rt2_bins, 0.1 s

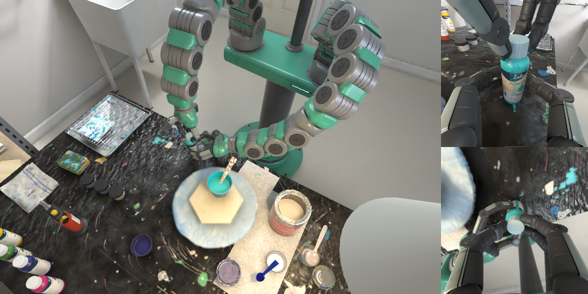R 664 -52 882, 0 0 -100, -22 -97 0, 18, tips 0 -18 145, 12 16 146, -12 18 146. L 660 -50 822, 41 -87 -28, -90 -43 0, 32, tips 0 24 145, 12 -24 146, -12 -26 147. Camera 1022 360 1592, -45 -34 -83, -59 81 -1

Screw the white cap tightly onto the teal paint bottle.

0 128 128 128 128 128 111 249 128 128 128 128 128 128 128 128 128 128 128 128 128 128 129 219 128 128 128 128 128 128 128 128 128
